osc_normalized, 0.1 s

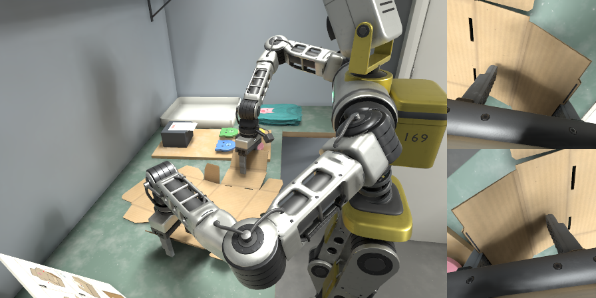R 363 -99 61, 2 6 -100, 23 97 7, 70. L 454 283 62, -2 -7 -100, 24 97 -7, 70. Base. Camera 142 763 643, 29 -82 -50, -95 -30 -6

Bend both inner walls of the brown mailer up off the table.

[-0.045, -0.068, 0.041, 0.000, 0.000, 0.000, -0.28, -0.008, 0.076, 0.041, 0.000, 0.000, 0.000, -0.28, 0.000, 0.000, 0.000]
